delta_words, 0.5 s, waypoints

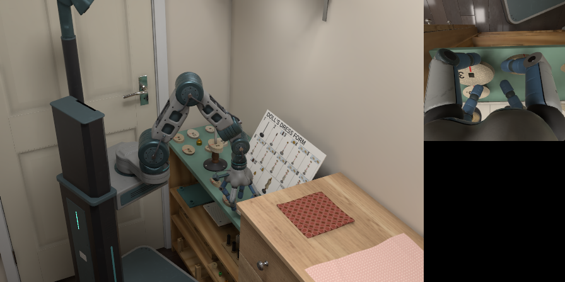R 107 1248 1678, 0 100 0, 35 0 94, 57, tips 0 -47 157, 30 0 153, 0 29 153, -48 0 157. Base. Camera 1300, 0 50 86, 100 0 0

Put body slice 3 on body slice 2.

R left 21 up 100 away 76 ccw 1 close 15t500511498i500500500m500500499r519500496 B500500500
